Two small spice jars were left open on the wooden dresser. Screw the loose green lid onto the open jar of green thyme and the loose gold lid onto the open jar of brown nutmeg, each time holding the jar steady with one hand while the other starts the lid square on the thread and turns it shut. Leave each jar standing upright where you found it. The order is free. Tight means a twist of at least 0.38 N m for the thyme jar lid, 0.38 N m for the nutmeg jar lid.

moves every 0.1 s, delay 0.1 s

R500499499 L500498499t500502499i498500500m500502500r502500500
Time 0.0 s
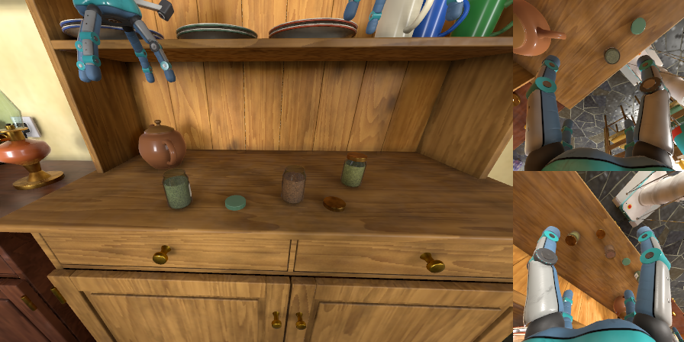C525 R552476329500600501400500499126t500427623i572500623m500572623r428500623e602435279 L443496337500600501600500501126t500573623i573500623m500427623r427500623e395459285 E499525

Li494500501m500506501r506500501
Li478500505m500522505r522500505
Li478500505m500522505r522500505
Li477500503m500523503r523500503
Li477500501m500518501r516500501
Li478500499m500513499r511500499
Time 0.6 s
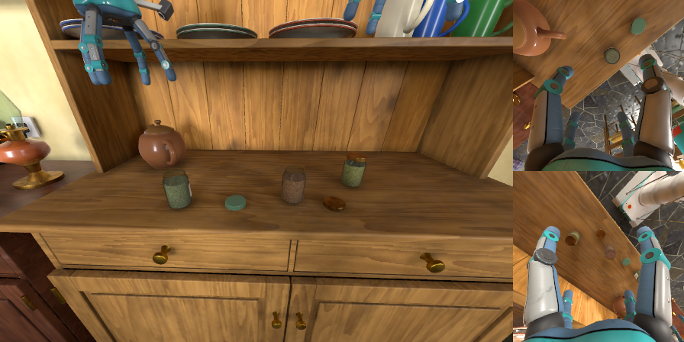C525 R552476329500600501400500499126t500427623i572500623m500572623r428500623e602435279 L443496337500600501600500501113t500575622i551500628m500449628r449500628e396459285 E499525

Li478500497m500510498r509500498
Li478500496m500508498r507500498
Li479500494m500507497r507500497
L500499499i480500492m500507497r507500497
Lt500501500i481500491
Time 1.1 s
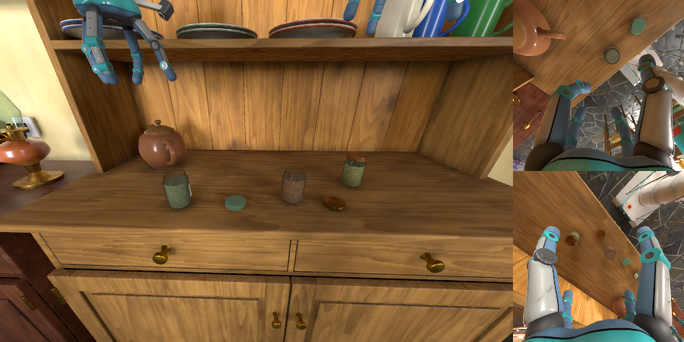C525 R552476329500600500400500499126t500427623i572500623m500572623r428500623e602435279 L443496337500600501600500501097t500575622i520500625m500465626r463500626e396459285 E499525

Li482500489
Li483500488
Li484500487
L500498498i486500486
L500497498i488500486
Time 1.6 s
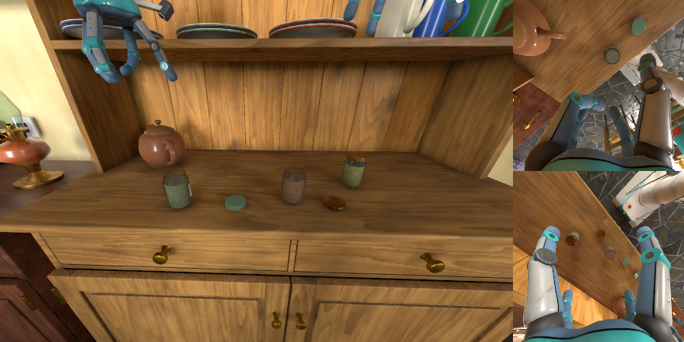C525 R552476329500600500400500499126t500427623i572500623m500572623r428500623e602435279 L443496337500600501600500501093t500576622i494500609m500470623r468500623e396459285 E499525

L500497498i492500488
Li495500490
Li498500492
Li499500493
Li500500493
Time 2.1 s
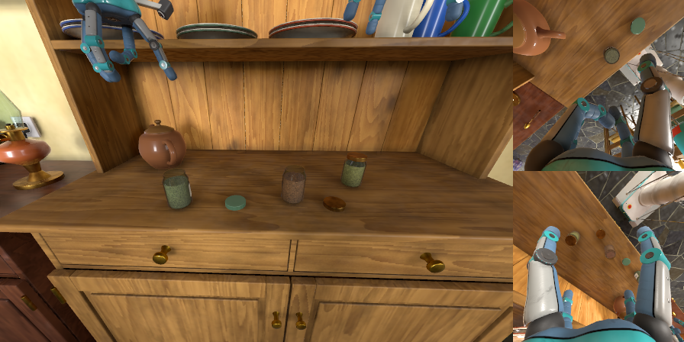C525 R552476329500600500400500499126t500427623i572500623m500572623r428500623e602435279 L443496337500600501600500501093t500576622i482500592m500470623r468500623e395459285 E499525

L500499499500500499500i500500493
L501500498500501497500i500500493
L503501498500502495500i501500493
L504502498500502492500
L506503497500503489500
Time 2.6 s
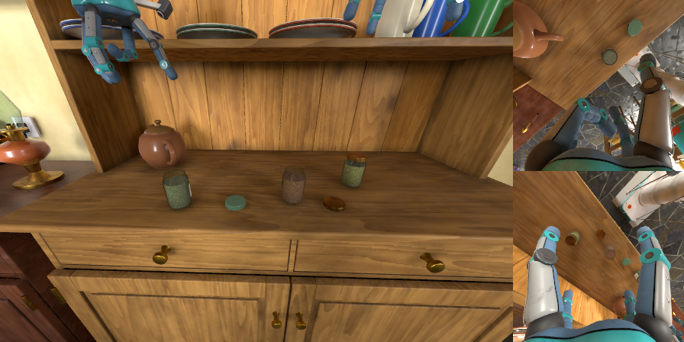C525 R552476329500600500400500499126t500427623i572500623m500572623r428500623e602435279 L444496337504600500600496500093t500576622i482500582m500470623r468500623e394460285 E499525

L507503496501503486500
L507501496501503483500
L506499496502504481500
L506497496503503479500e482521490
L505493497504502477500
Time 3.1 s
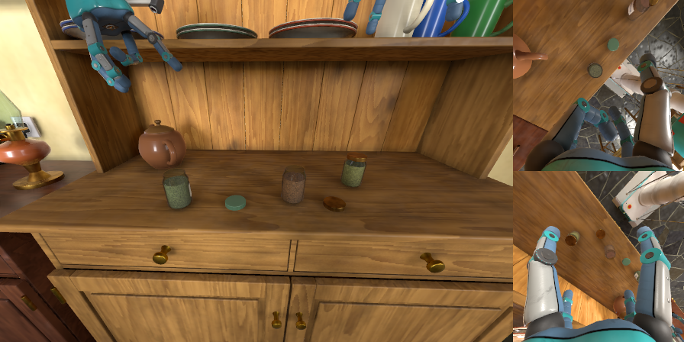C525 R552476329500600500400500499126t500427623i572500623m500572623r428500623e602435279 L448498335531595501595469493093t500576622i483500579m500470623r468500623e387466281 E499525

L502489497505501476500
L499483497507500475500
R500498498 L494480497509499475500
L489476498511497475500
L483473498513495476500
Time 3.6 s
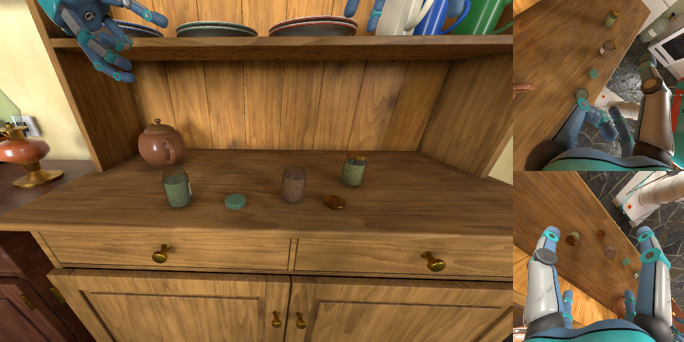C525 R552475329500600500400500499126t500427623i572500623m500572623r428500623e602435279 L450490335570571511572432486093t500576622i483500579m500470623r468500623e375477272 E499525

L477471498514492477500
L471471497516490480500e475511462
L466472496517489484500e476506459
L463474495518487488500e478500458
L463477494518486492500e480495457
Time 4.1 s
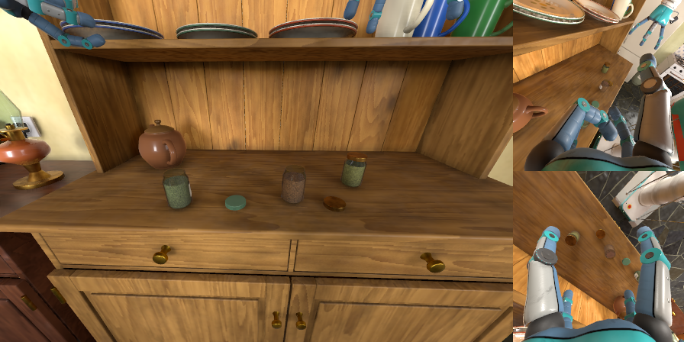C525 R552476329500600501400500499126t500427623i572500623m500572623r428500623e602435279 L436475334587533538545415472093t500576622i483500579m500470623r468500623e362484253 E499525

L465477493518485496500e482487456
L469479491518484500500e486481459
L475481491517485503500e490476462
L481483491516486506500e494471466
L487485492515486508500e498468472
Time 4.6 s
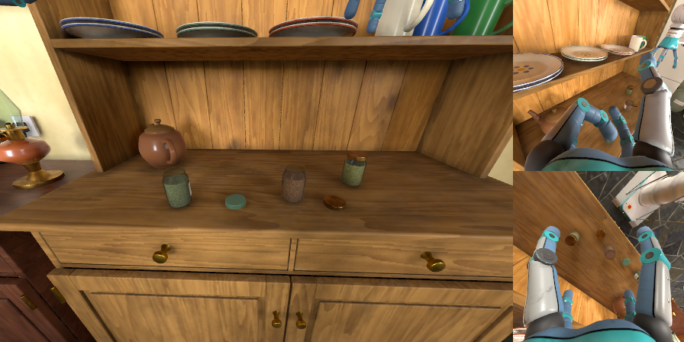C525 R552476329500600500400500499126t500427623i572500623m500572623r428500623e602435279 L418463331573510567550425457093t500576622i483500579m500470623r468500623e353476230 E499525

L494489493513487509500e501468477
L500492494512489510500e504465482
L506497495510490511500
L511502496508490512500
L515506497507492513500
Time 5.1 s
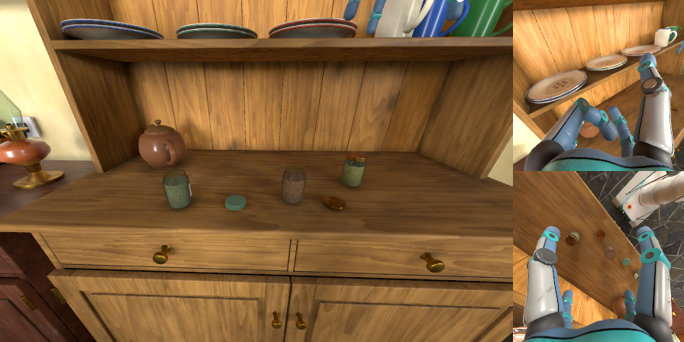C525 R552476329500600500400500499126t500427623i572500623m500572623r428500623e602435279 L415458328554503584572448455093t500576622i483500579m500470623r468500623e354457219 E499525

L518510497505493513500e513468506
L519514496504494512500e514473510
L520519496502495512500e514476514
L521521495501496512500e515478518
L520523494500496511500e515482519
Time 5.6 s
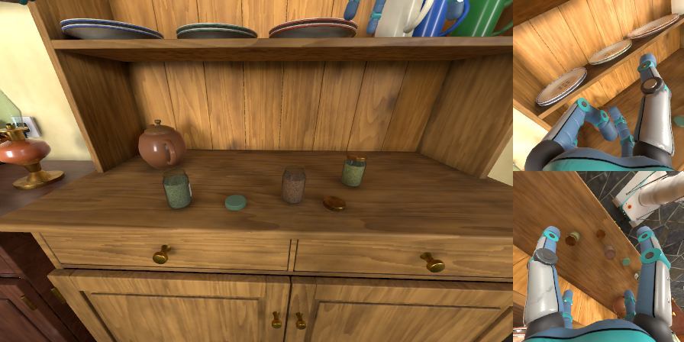C525 R552476329500600501400500499126t500427623i572500623m500572623r428500623e602435279 L425465327542507590587471461093t500576622i483500579m500470623r468500623e361440223 E499525

L519524492500497511500e515486520
L518524491499498510500e514490521
L516523491498498509500e513492521
L515522491498499508500e512495519
L513520490498499507500e511497518
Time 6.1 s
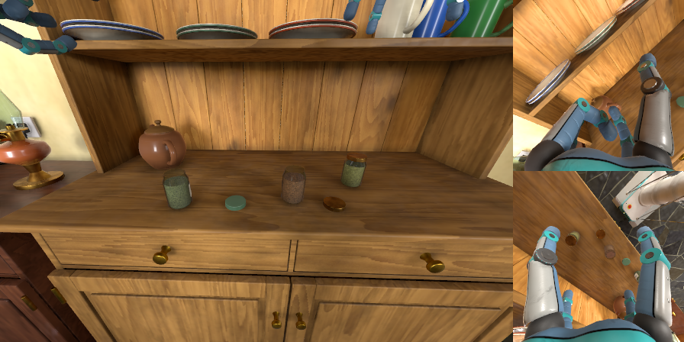C525 R552476329500600501400500499126t500427623i572500623m500572623r428500623e602435279 L435480323535516592593488467093t500576622i483500579m500470623r468500623e369433234 E499525

L511518490498499507500e509499516
L509515491498500506500e508500514
L507512492499500504500e507500511
L506508494499500503500e505500509
L504505496499500502500e503501506
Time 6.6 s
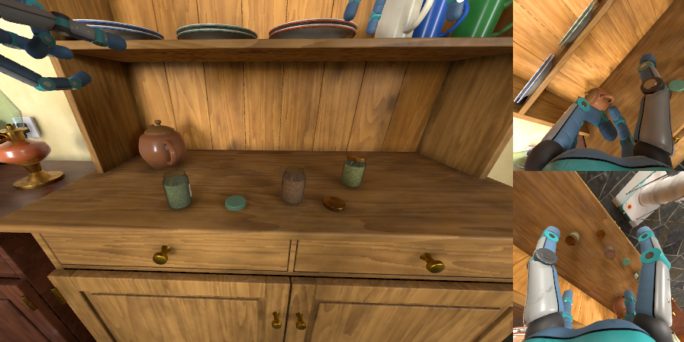C525 R552476329500600501400500499126t500427623i572500623m500572623r428500623e602435279 L441489319532522592595498468093t500576622i483500579m500470623r468500623e374432242 E499525

L502502497e502500503
L500500498500500501500e501500501
L500499499
hold
hold
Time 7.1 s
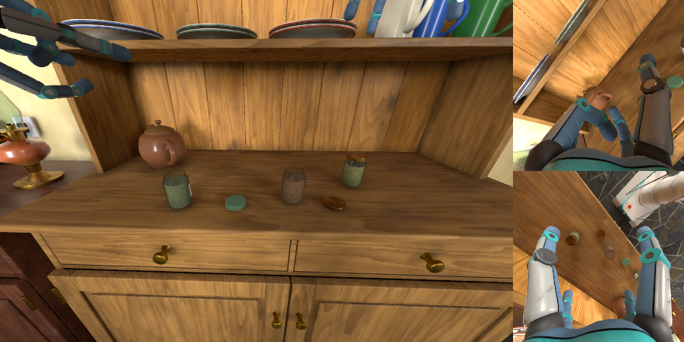C525 R552476329500600501400500499126t500427623i572500623m500572623r428500623e602435279 L442491318531524592595500468093t500576622i483500579m500470623r468500623e375432243 E499525

Lr510500500
Lr509500502
Lr519500493
Lr519500492
Lr519500491
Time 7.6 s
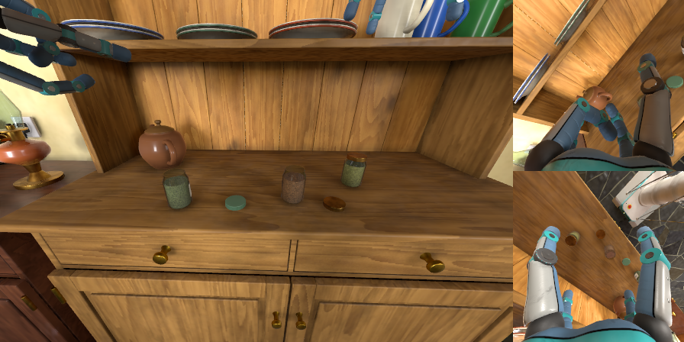C525 R552476329500600501400500499126t500427623i572500623m500572623r428500623e602435279 L442491318531524592595500468093t500576622i483500579m500470623r477500624e375432243 E499525

Lr517500489
Lr516500488
Lr515500487
Lr514500486
Lr512500485
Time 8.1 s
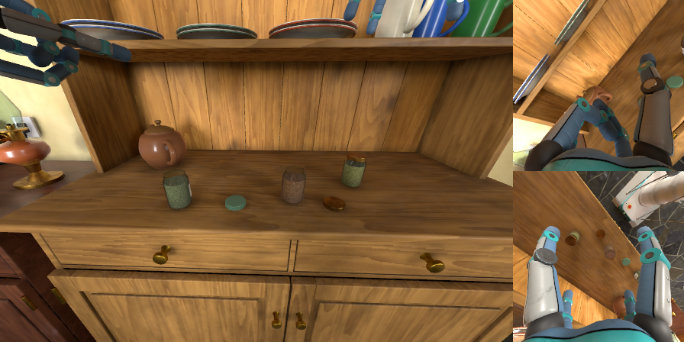C525 R552476329500600501400500499126t500427623i572500623m500572623r428500623e602435279 L442491318531524592595500468093t500576622i483500579m500470623r504500607e375432243 E499525

Lr511500484
Lr508500486
L500499499r507500486
R500501499e501508502 L500501499
R500506499e502518505 L500506499r506500487e497510500
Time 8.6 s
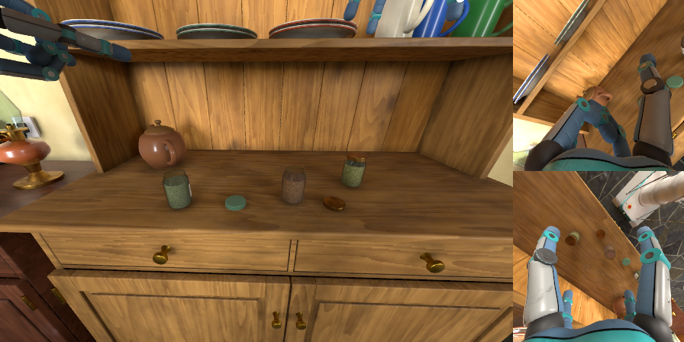C525 R552476329500600501400500499126t500427623i572500623m500572623r428500623e602435279 L442491318531524592595500468093t500576622i483500577m500470623r512500597e375432243 E499525

R500512500e502525507 L500511499e495519500
R499516500e501530507 L500516500e492527500
R499520499e501533507 L500520500r507500487e490534500
R500523499e502535506 L500524499e489539501
R500526499e502535506 L500526499e488543502
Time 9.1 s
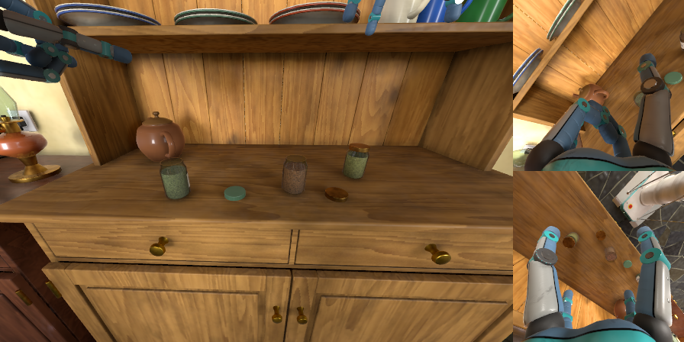C525 R551477329500600501400500500126t500427623i572500623m500572623r428500623e603441282 L442492318531524592595500468093t500576622i483500576m500470623r511500596e372436244 E499525

R500524499e501533506 L500524499e489540501
R500521499e501529505 L499522500499500500500e493533500
R500518499e500526504 L500520500e496526500
R500518499e500526504 L500521501e499524502
R500520500e500527504 L500524501499500500500e500523503
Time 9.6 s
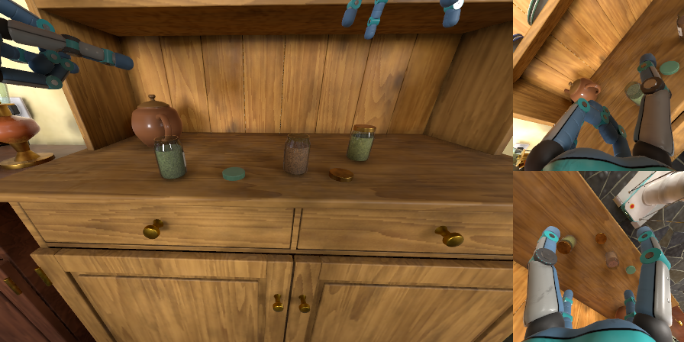C525 R552478329500600501400500500126t500427623i572500623m500572623r428500623e604446285 L442494318531525592595500468093t500576622i483500576m500470623r511500596e368444244 E499525

R500521500e500528504 L500525501e500523504
R500521499e500529505 L501526501499500500500e500524504
R500521499e500529505 L501526501498500500500e499525504
R500522499e501529505 L500527501e500525505
R500522499e501529505 L499528501499500500500e500524505
